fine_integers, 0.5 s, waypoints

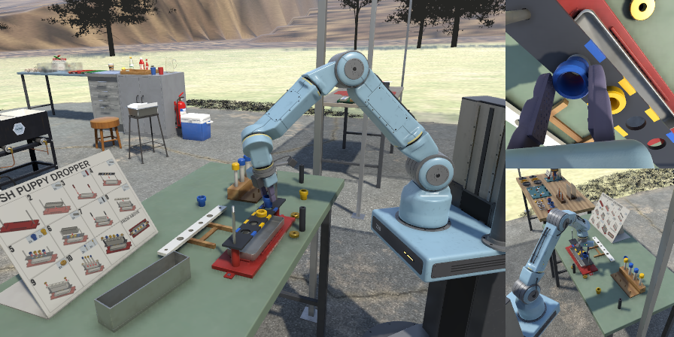R 550 -50 119, -24 -12 -96, -42 91 -1, 32. Camera 799 1012 596, -17 -93 -33, -98 19 -2
54960,-5014,11914,6121,-28074,930,3198

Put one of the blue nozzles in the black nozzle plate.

54944,-4953,9612,6116,-28063,920,2227
